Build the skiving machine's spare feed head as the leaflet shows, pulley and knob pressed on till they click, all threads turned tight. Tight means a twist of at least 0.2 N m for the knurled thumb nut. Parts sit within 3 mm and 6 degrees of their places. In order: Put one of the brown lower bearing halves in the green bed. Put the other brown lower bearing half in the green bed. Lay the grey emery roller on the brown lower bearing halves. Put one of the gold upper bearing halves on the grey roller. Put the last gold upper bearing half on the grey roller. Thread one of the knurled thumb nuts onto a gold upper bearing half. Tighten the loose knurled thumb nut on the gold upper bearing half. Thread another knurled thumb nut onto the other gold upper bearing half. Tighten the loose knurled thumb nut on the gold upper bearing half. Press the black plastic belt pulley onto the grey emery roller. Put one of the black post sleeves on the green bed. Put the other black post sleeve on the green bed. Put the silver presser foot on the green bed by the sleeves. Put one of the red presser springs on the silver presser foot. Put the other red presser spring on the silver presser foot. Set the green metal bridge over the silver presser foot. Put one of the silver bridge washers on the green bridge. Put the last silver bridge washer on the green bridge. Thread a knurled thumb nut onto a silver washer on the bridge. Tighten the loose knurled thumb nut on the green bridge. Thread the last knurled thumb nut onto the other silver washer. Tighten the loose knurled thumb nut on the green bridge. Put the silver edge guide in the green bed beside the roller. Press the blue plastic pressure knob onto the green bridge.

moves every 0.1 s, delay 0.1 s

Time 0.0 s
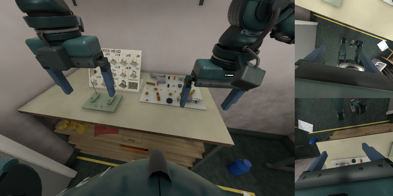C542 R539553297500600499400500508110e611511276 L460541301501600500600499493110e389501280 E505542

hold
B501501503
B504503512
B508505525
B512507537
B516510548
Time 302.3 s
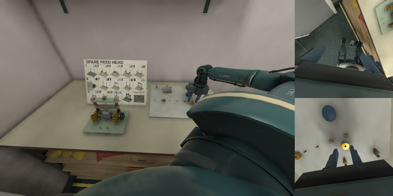C540 R574611372498600498598502480036e606538306 L419542249500600501573499568110e386501183 E458540

R500500500
hold
hold
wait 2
R500504500500502500500
R500509500
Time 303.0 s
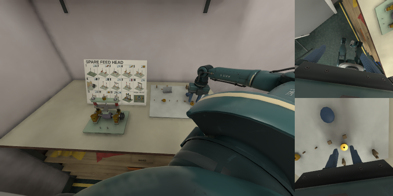C540 R575612372498600499598502479036e606538306 L419542249500600501573499568110e386501183 E458540

R501512500500502500500
R501512500
R500509500
R500505500
R500502500
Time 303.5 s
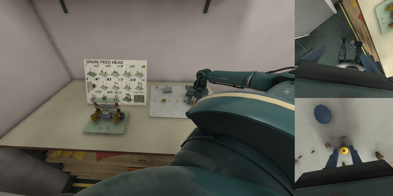C540 R575617372498600499597502477036e606538307 L419542249500600501573499568110e386501183 E458540

hold
R500500500500500500464
hold
hold
hold
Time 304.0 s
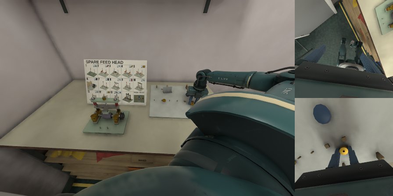C540 R575617372498600499597502477025e606538307 L419542249500600501573499568110e386501183 E458540

hold
hold
R498491500
R494482499e503503496
R480479496500499500500
R464480493500498500500
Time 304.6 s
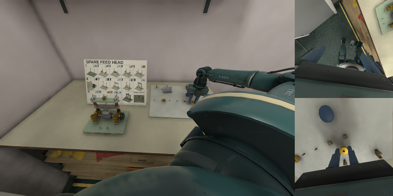C540 R570611371498600499597502478025e606539307 L419542249500600501573499568110e386501183 E458540

R452482492500497500500
R444482491500496501500
R441482489500495501500
R440483489500495500500
R440483489499495500500
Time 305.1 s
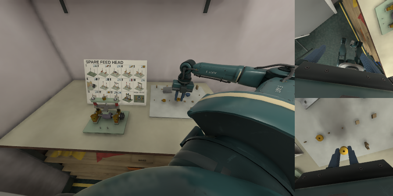C540 R541601365498600499599502486025e599539317 L419542249500600501573500568110e386501183 E458540

R439482489499494500500
R439482489500493500500
R440483489500494500500e463499532
R441483489500494501500e459496530 Le500498500
R441482489500493501500e455496527
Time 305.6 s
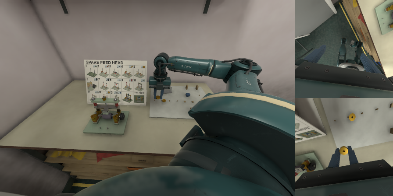C540 R507592359499600499600501498025e579540335 L419543249500600501573500568110e386501183 E458540

R440482489500493500500e451494525
R439482489500494500500
R440482489501494500500
R440482489501494501500
R440483489500494501500
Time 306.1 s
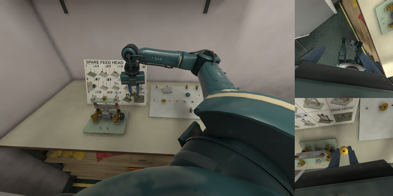C540 R474581352499600499600501510025e549536346 L419542249500600501573500568110e386501183 E458540

R440482488500494500500
R440482489501495500500
R441482489501496501500
R443483489500496501500
R446486490500496501500
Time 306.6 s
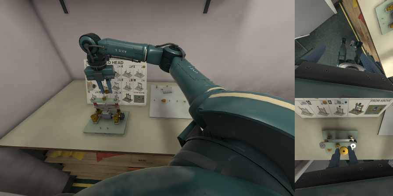C540 R441572346500600498598501519025e516530343 L419542249500600501573500568110e386501183 E458540

R457499493
R470512495
R485516499
R496514500
hold
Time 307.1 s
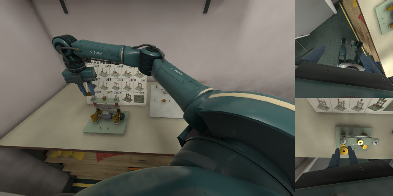C540 R427576343499600499598501521025e502531338 L419542249500600501573500568110e386501183 E458540

R501502501
hold
hold
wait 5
R499503504
R498506507
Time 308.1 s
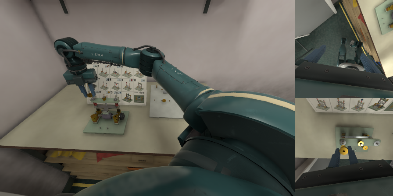C540 R427576343499600499598502521025e502532338 L419542249500600501573499568110e386501183 E458540

R498506507
R498504505501499500500
R499505502
R500507500
R500508501
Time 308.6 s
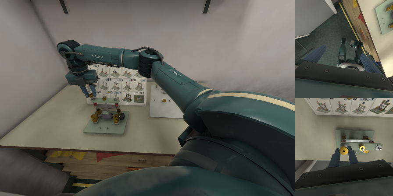C540 R426580346499600499598501522025e501533338 L419542249500600501573499568110e386501183 E458540

R500508501
hold
hold
hold
R500502500500522500500
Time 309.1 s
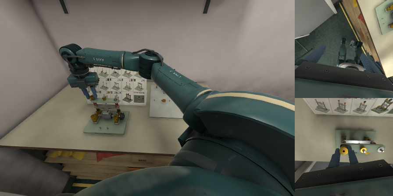C540 R426582346499600499598501522025e501534338 L419542249500600501573499568110e386501183 E458540

R500502500500544500500
R500502500500551499500e500497499
R500502500499551499500
R500502500499551500500
R500502500499552500500
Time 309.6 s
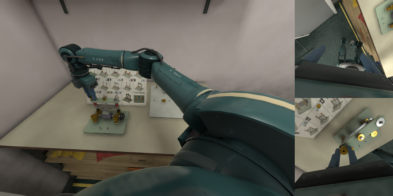C540 R426582346499600500577501437025e501534338 L419542249500600501573499568110e386501183 E458540

R500502500499553500500
R499502500499548500500
R500502500499530500500
R500502500499507500510
R500502500500478499506
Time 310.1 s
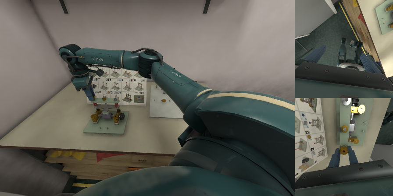C540 R426582346499600500524500403026e501533338 L419542249500600501573499568110e386501183 E458540

R500501500500454500500
R500499499500444500500
R500499499500443500500
R500500500500442500500
R500500500500443500500
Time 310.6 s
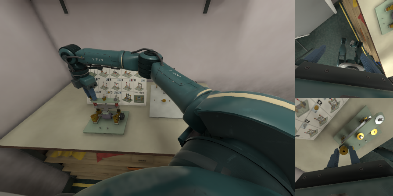C540 R426582346499600499594500467031e501534338 L419542249500600501573499568110e386501183 E458540

R500500500500442500500
R500500500500443500500
R501500500501443500500
R501500500501443501500
R500500501500443500500
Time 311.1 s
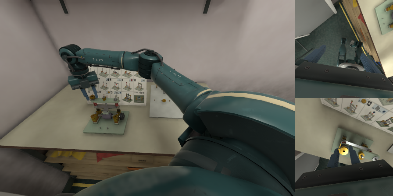C540 R426582346499600499572501569031e502534338 L419542249500600501573499568110e386501183 E458540

R500500501500443500500
R499500500500443500500
R500500500501443500500
R500500500501442500500
R500500500500443500500
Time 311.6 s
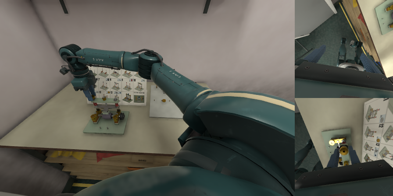C540 R426582346499600499472500596031e501535338 L419542249500600501573499568110e386501183 E458540

R500500500500444500500
R500500500500443500500
R500500500500443500500
R500500500500444500500
R500500500501443500500
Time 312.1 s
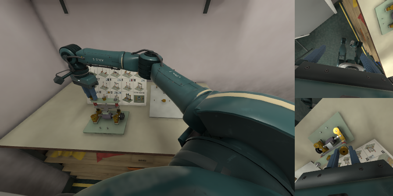C540 R426582346500600499402500520031e501535338 L419542249500600501573499568110e386501183 E458540

R500499500501443500500
R500499500500442500500
R500500500500443500500
R500500500500443500500
R500500500500447500500
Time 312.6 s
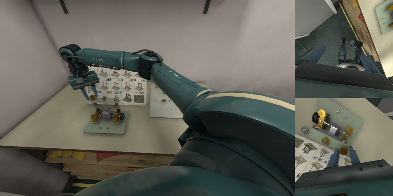C540 R426582346499600499438499422031e501535338 L419542249500600501573499568110e386501183 E458540

R499500500500467500500
R499500500500492500469
R500500500500523500500
R500500500500546500500
R500500500500556500500
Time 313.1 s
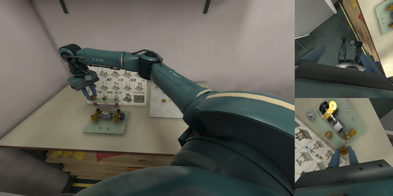C540 R426582346499600499432499426024e501535337 L419542249500600501573499568110e386501182 E458540

R500500500500557500500
R500500499499557500500
R500500499499557500500
R500500499499557500500
R500500499500557500500
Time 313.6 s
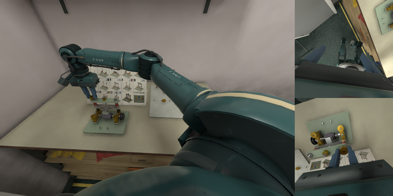C540 R426582346499600499403500526024e501535338 L419542249500600501573499568110e386501182 E458540

R500500499500557500500
R500500499499557500500
R499500500499558500500
R499500500499557500500
R499500500500557500500
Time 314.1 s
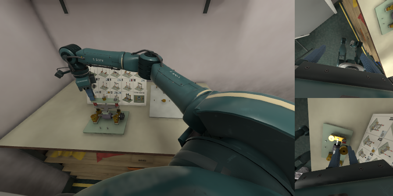C540 R426582346500600499479501598024e501535338 L419542249500600501573499568110e386501183 E458540

R499500500500557500500e501495499
R499500500499557501500
R499500500500557500500
R499500500500557500500
R499500500499557501500
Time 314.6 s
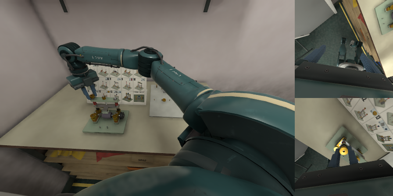C540 R426581346500600499577501564024e501532337 L419541249500600501573499568110e386501183 E458540

R499500501500557500500
R499500501500558500500
R500500501500557501500
R500500501500557500500
R500500501500557500500
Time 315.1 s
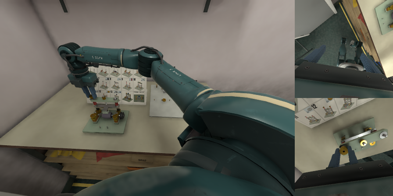C540 R426581346500600499592500461024e501532337 L419541249500600501573499568110e386501183 E458540

R500500501500557501500
R500500500500558500500
R500500500500553500500
R500500500500533500500
hold
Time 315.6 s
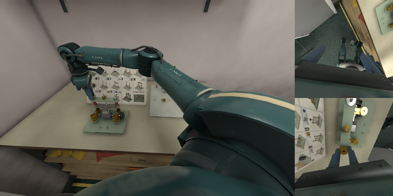C540 R426581346499600499523500403024e501532337 L419541249500600501573499568110e386501183 E458540

hold
hold
R500500500500476500510
R500500500500452500507
R500500500500444500500
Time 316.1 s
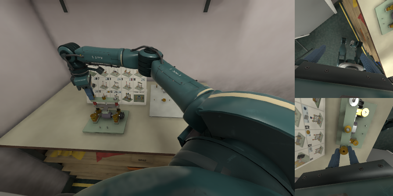C540 R426581346499600499554500416032e501532337 L419541249500600501573499568110e386501183 E458540

R500500500500442500500
R500500500500443500500
R500500500500443500500
R500500500501442500500
R500500500501443500500
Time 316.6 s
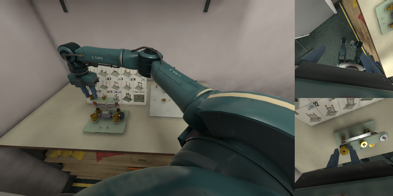C540 R426581346500600499599501510031e501532337 L419541249500600501573499568110e386501183 E458540

R500500500500443500500
R500500500500442500500
R500500500500443500500
R501500500500443500500
R500500500500444501500
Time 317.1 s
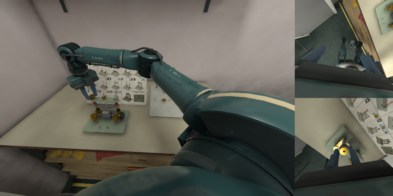C540 R426581346500600499536501593031e501533337 L419541249500600501573499568110e386501183 E458540

R500500501500443501500
R500500500501443500500
R500500500501443500500
R500500500500442500500
R500500500500442500500
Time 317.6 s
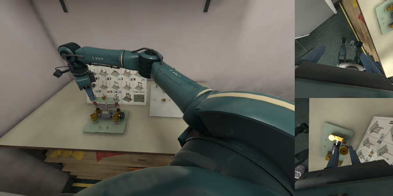C540 R426581346499600499434500575031e501534338 L419541249500600501573499568110e386501183 E458540

R500500500500443500500
R500500500500444500500
R500500500500443500500
R500500500501443500500
R500500500501444500500
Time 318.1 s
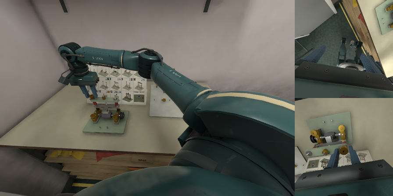C540 R426581346499600499403499476031e501534337 L419541249500600501573499568110e386501183 E458540

R500500500500443500500
R500500500500443500500
R500500500500447500500
R500500500500467500500
R500500500500492500469
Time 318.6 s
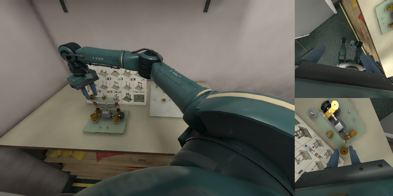C540 R426581346499600499462499408031e501534338 L419541249500600501573499568110e386501183 E458540

R500500500500523500500
R500500500500546500500
R500500500500556500500
R500500500500557500500
R500500500500558500500
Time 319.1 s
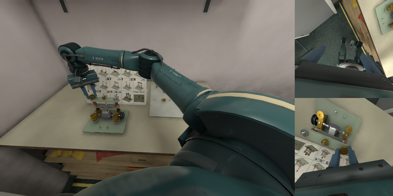C540 R426581346499600499408499461024e501534338 L419541249500600501573499568110e386501183 E458540

R500500500499558500500
R500500500499557500500
R500500500500558500500
R500500500500557500500
R500500500499557500500
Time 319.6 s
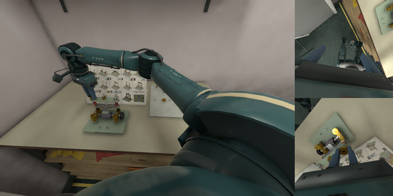C540 R426581346499600499423500564024e501534338 L419541249500600501573499568110e386501183 E458540

R500500500499557500500
R500500500499557500500
R500500500499557500500e500497500
R500500500499558500500
R500500500499557500500
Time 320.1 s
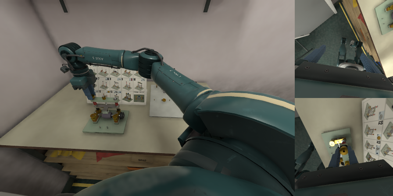C540 R426581346499600499522501598024e501533338 L419541249500600501573499568110e386501183 E458540

R500500500499557500500
R500500500499557500500
R500500500499558500500
R500500500499557500500
R500500500500557500500
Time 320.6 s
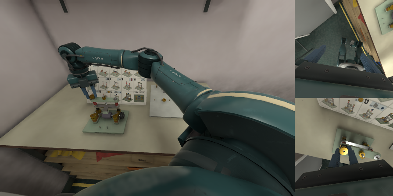C540 R426581346499600499597501525024e501533337 L419541249500600501573499568110e386501183 E458540

R500500500500557500500
R500500500500557500500
R500500500500557500500
R500500500499557500500
R500500500499557500500e500497500
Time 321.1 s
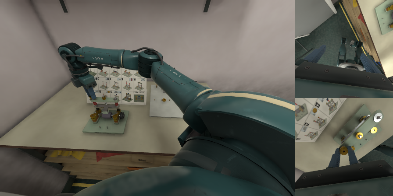C540 R426581346499600499567500426024e501533338 L419541249500600501573499568110e386501183 E458540

R500500500500554500500
R500500500500534500500
hold
hold
R500500500500500500500
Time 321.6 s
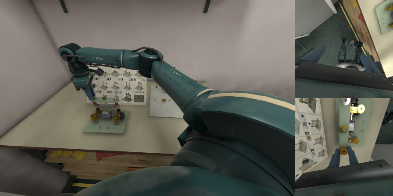C540 R426581346499600499521500402024e501533338 L419542249500600501573499568110e386501183 E458540

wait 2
R500500500500476500510
R500500500500451500507
R500500500500444500500
R500500500500443500500
R500500500501443500500
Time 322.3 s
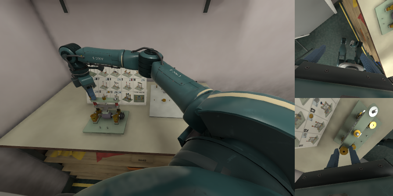C540 R426581346499600499585500447031e501533338 L419542249500600501573499568110e386501183 E458540

R500500500501442500500
R500500500500442500500
R500500500500443500500
R500500500500443500500
R500500500500443500500
